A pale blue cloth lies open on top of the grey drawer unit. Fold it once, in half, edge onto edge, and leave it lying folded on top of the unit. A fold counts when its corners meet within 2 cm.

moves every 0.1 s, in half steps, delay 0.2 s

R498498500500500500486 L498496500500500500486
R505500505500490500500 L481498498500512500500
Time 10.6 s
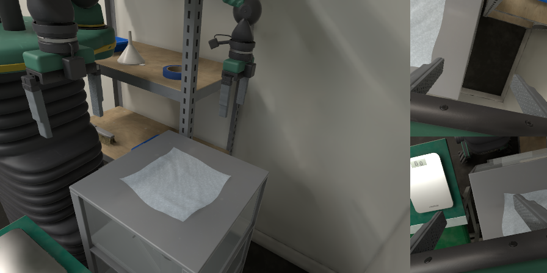C530 R437568369500600500552500586110e390438380 L528578426500600500552500586110e466464444

R521504512500472500475 L454502493500530500476
R532510520500458500500 L435506488500548498500
R537518523500450498485 L424510488500558498485
R541526525500442498500 L418518487500566500500
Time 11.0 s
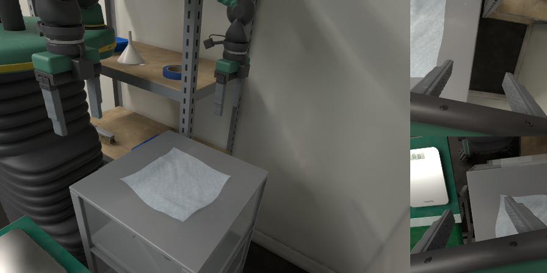C530 R441570372499600500535500594081e394440379 L520579425500600500568500573081e463460444

R544534526500438498485 L418524485502570500485
R541544525498436498500 L422532487502574500500
R537554523498434498485 L426536488500576500485
R533560522500432498500 L435542488500576500500
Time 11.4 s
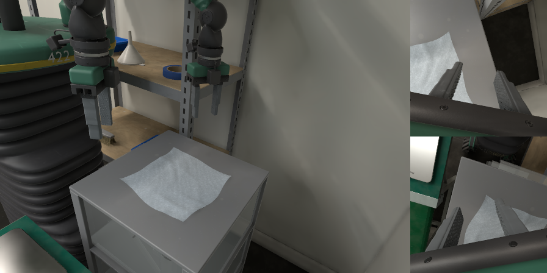C530 R450578377500600499491501600053e404446378 L504585422501600500595499530052e459455445

R528562517500434498500 L443544491500574500500
R523564514500438498500 L454546493500572500500
R516564511500442498500 L464546495500568498500
R511560506500448498500 L475542495500558498500
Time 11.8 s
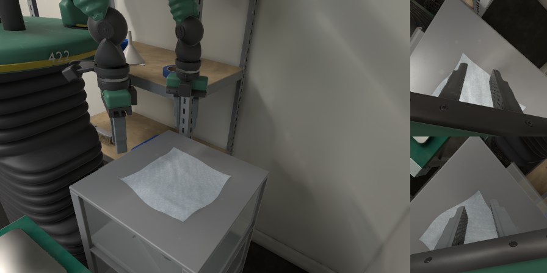C530 R457592381500600499445501583038e415457376 L492595420501600499597499475038e461458444

R505552503500454498500 L483538497500550500500
R500536502500468498500 L489524498500534500500
R498514502 L494508499500516500500
hold
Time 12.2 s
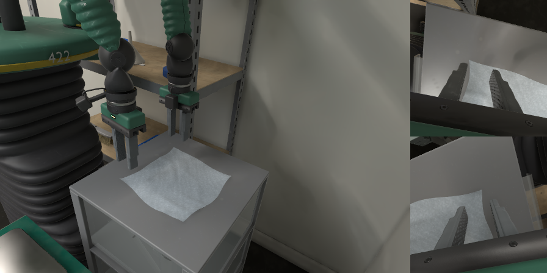C530 R459604382501600499420502560038e421466375 L488604420501600499580498440038e465463443

L498496500
hold
hold
hold
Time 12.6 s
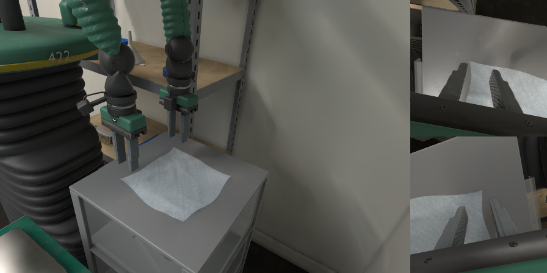C530 R459604382502600499420502560038e422466375 L488604420501600499580498440038e465463443

R498496498 L496494501
R496494499
hold
hold
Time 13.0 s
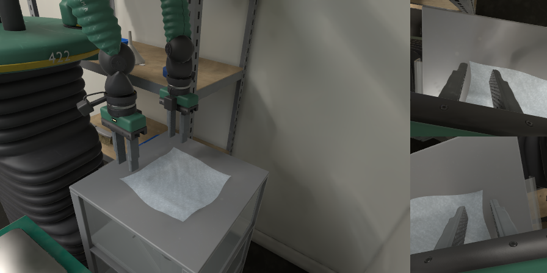C530 R459603382502600499420502560038e421466375 L488603420501600499580498440038e465463443

hold
R498504498 L496502499
R493524495500498500500 L485524499500498498500
R489542494 L479542498
R491538496 L483538497
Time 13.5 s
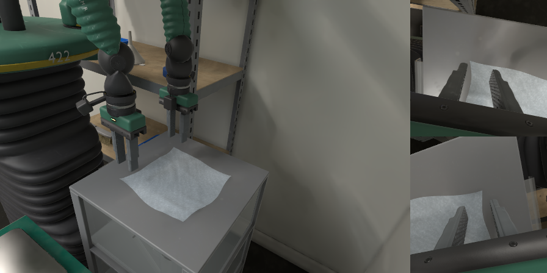C530 R459604382502600499420502560038e422468375 L487604420501600499580498440038e465464441

R496522499 L493522497
R496512501 L498512500
R498506500 L498508502
R498504500 L496504501
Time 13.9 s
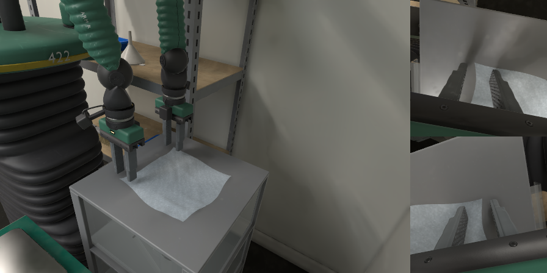C530 R457612381501600499420502559038e425472376 L485612419502600499580498441038e466469437

R498504498 L498502498
R498502498 L498502498
hold
hold
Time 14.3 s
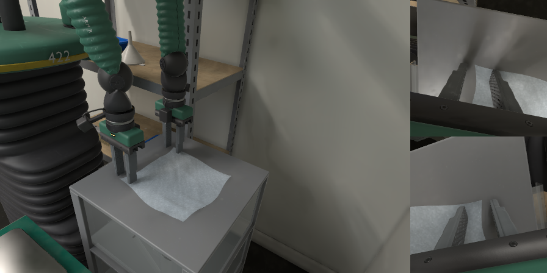C530 R457614381502600499420502559038e426473376 L485614419502600499580498441038e467470436

R498498500
R498502500 L498502500
R498508500 L496506501
R498498500 L498498500
hold
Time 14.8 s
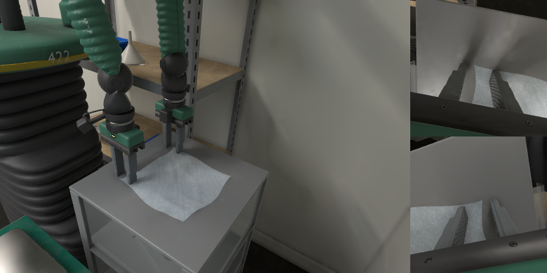C530 R458614381502600499420502559038e426474376 L485614419502600499580497441038e467471436

hold
hold
hold
hold
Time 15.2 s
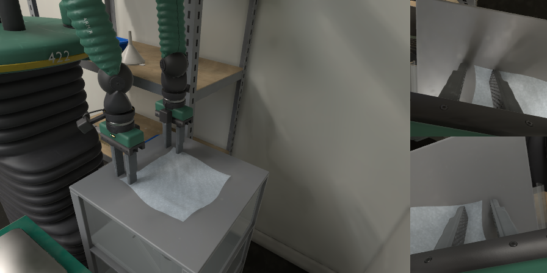C530 R457614381502600499420502559039e426473376 L485614419502600499580498441038e467470437

hold
R496500501500498500500 L498500500
L496500503
R496502501 L496502503
R498504498500500500492 L498502502500498500492
R500502498 L500502500
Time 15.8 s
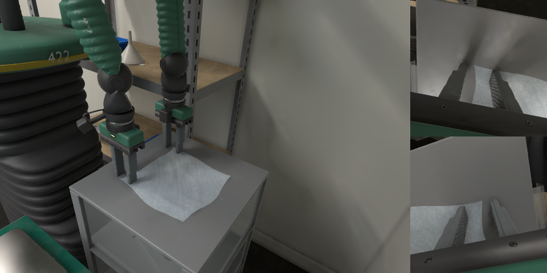C530 R458614381502600499419502559038e426473376 L485614419502600498580497441038e467470437

R503502495500500498485 L502502498500500500483
R505504495500500500500 L505502495
R505504495500500500490 L509502494500500500471
R507502493 L509502494
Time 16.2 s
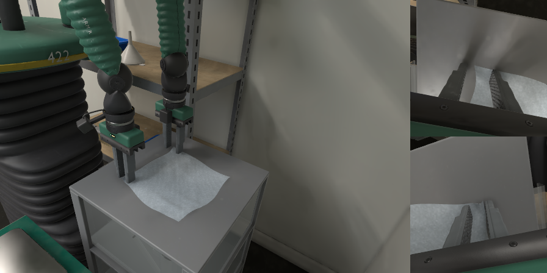C530 R458614381502600499419503559021e426474376 L485614419502600499581498441038e467471437

R505504493500500502494 L505502495502500500491
R505504493500500502495 L505504495
R503504493 L505504495
hold
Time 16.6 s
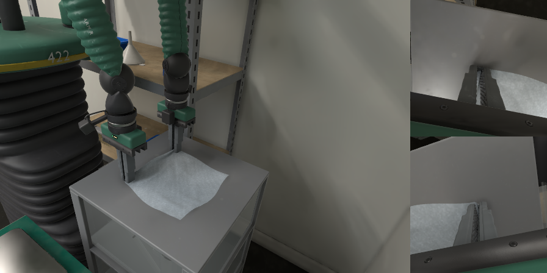C530 R460614380502600499419502559004e426474374 L487614418502600499581498441008e468471437

hold
R500504498
hold
hold
hold
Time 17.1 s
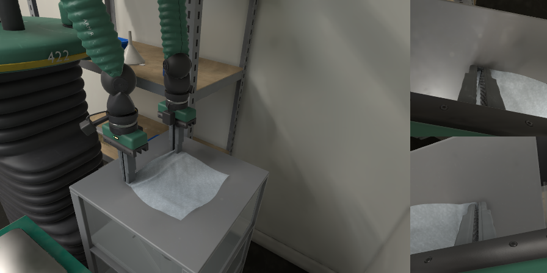C530 R460614379502600499419502559004e426475374 L487614418502600499581498441008e468472437

R503486495502502502500 L506486497500500502500
R509468492503502504500 L511466492501500504500
R521450484500500502495 L521448482500500502500
R532438476498500498500 L532438474500500498500
R542434465497500494500 L542434465497500494500
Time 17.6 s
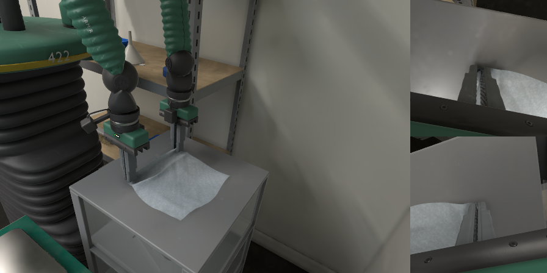C530 R462610378500600500420500559002e424472370 L490609416500600499581500441008e467468440

R549440460497500494500 L551438458495500493500
R558454454495500493500 L558454454495500493500
R560468454494500491500 L558470454495500493500
R539484470495500493500 L537484470495500495500
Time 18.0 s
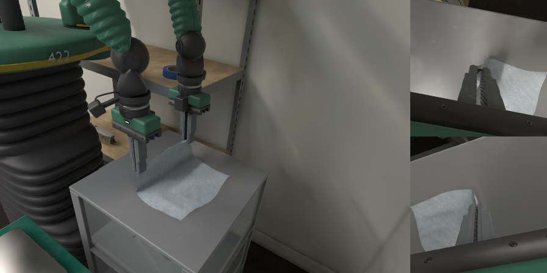C530 R472597370504600497420505559002e420468367 L500597408504600497581495441008e466464443

R512494489 L512492489
hold
L496496501500500498500
hold
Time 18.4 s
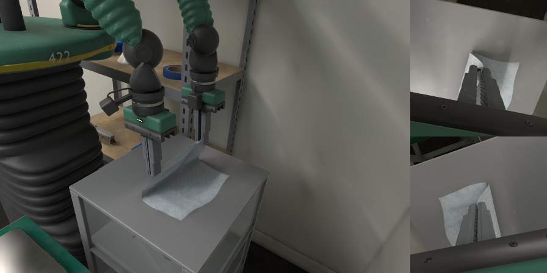C530 R479594365507600495420509559002e421468366 L507594403507600494580491441008e467465443

hold
hold
hold
hold
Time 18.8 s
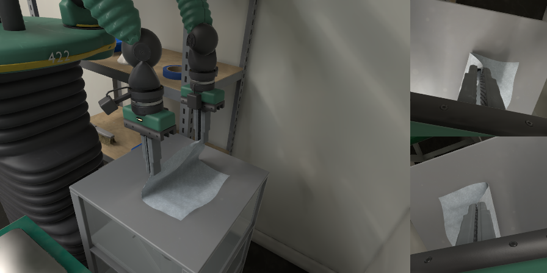C530 R479594365507600495420509559002e421468366 L506594403507600494580491441008e466465442

L496496501
hold
R498498500
hold
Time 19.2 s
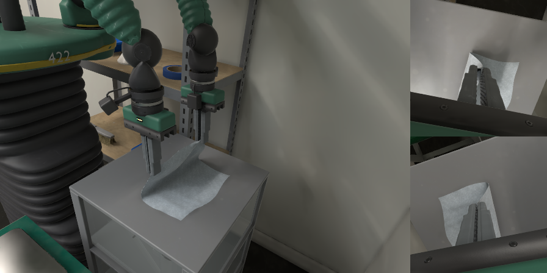C530 R479594365507600495420509559002e421468366 L506594403507600494580491441008e466465442

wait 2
R517508484500500498500 L517508484499500496500
R539522470497502494500 L539522468497502494500
R550538462497502494500 L549540458497502494500
R552550462497500494500 L551552460497500494500
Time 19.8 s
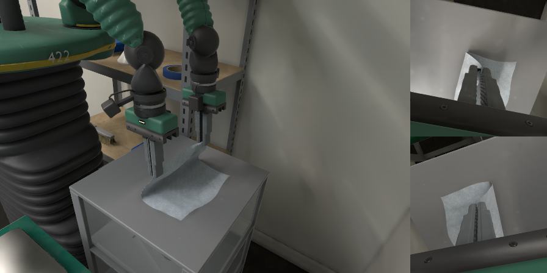C530 R483597363508599494420511559002e423472365 L510596400509599493580489441008e468469441

R546554463497500494500 L544554465
R537548468497500494500 L535548471497500496500
R526536479 L524536479
R516524487497500496500 L516524487
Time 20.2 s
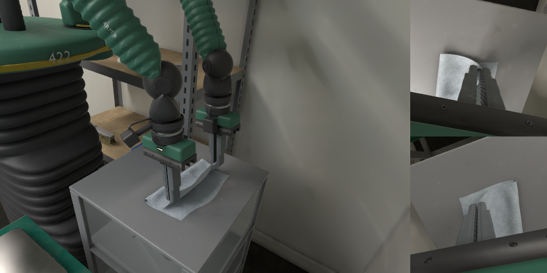C530 R493608355511599492421513559002e428486363 L520608392511599492579487441008e473484436

R507512493 L507510493
hold
L498496500
L498496500500500498500
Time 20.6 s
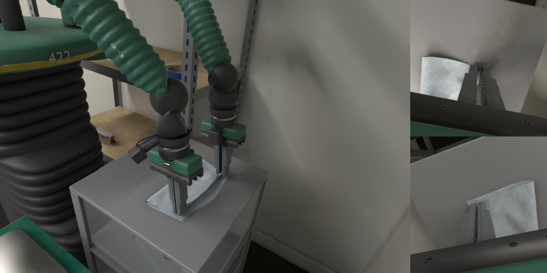C530 R496612353512599491421515559002e429491363 L523612390512599491579486441008e474489435

hold
hold
R501496496500500500510 L502496498
R507494493500500500517 L507494493498498500511
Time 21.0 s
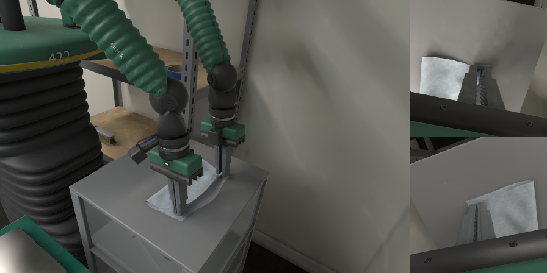C530 R496612353512599491421515559002e429491363 L523612390512599491579485441008e474488435

R507490493 L507492493
R503486495500500500521 L503486495500500500530
R496470501 L496470501
R489450508500500500530 L489450506500500500530
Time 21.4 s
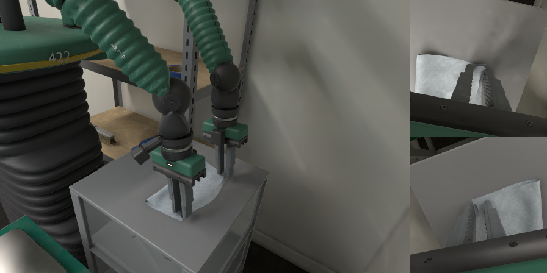C530 R497611352512599491421515559033e429492362 L525611389512599491580485442033e474489435

R477430517 L477432517
R466422523500500502533 L466420525502500502533
R457420529 L459420530
R455428531503500504534 L455426531503500504533
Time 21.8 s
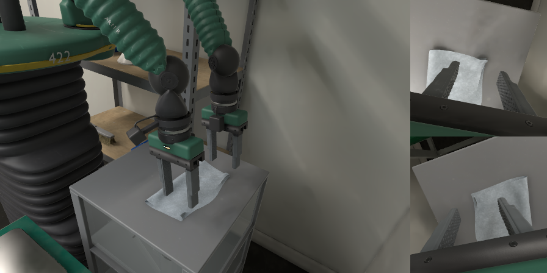C530 R494598355512599491421515559076e425479363 L521598392512599491580485441077e471476438

R461442528 L461442528503500506500
R470458522503500506500 L469458520
R482478512 L481478510
R493492503
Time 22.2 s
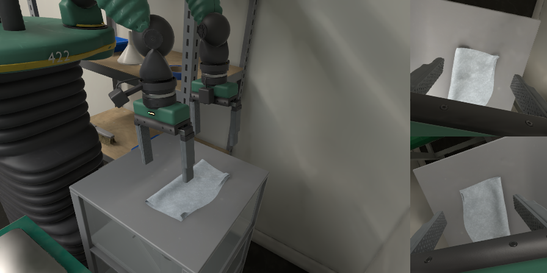C530 R486585361510599493420512559110e419467365 L513585398510599492580488441110e466464443

L498498500
hold
hold
hold
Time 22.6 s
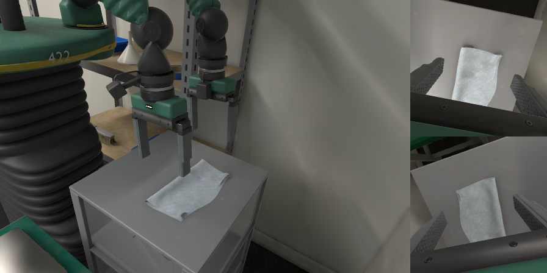C530 R485585361509599493420511559110e419466365 L512585398509599493580488441110e465463444

hold
hold
hold
hold
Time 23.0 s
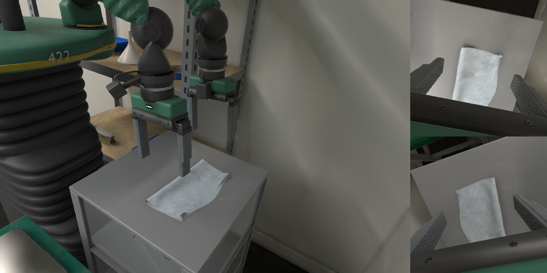C530 R485585361509599493420511559110e419466365 L512585398509599493580488441110e465463444

hold
hold
hold
hold
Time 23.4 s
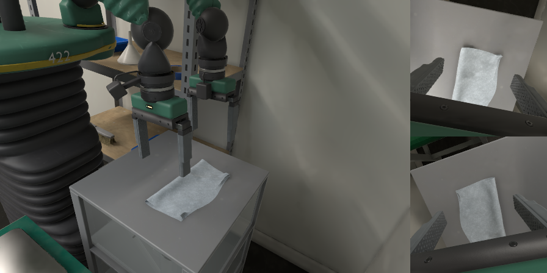C530 R485585361509599493420511559110e419466365 L512585398509599493580488441110e465463444

hold
hold
hold
hold
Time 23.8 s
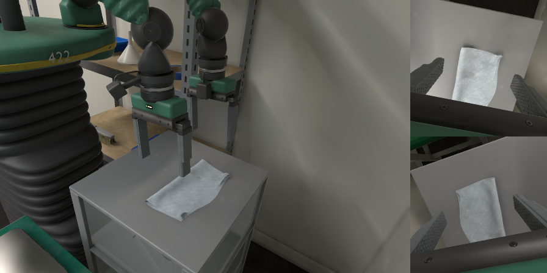C530 R485585361509599493420511559110e419466365 L512585398509599493580488441110e465463444

done
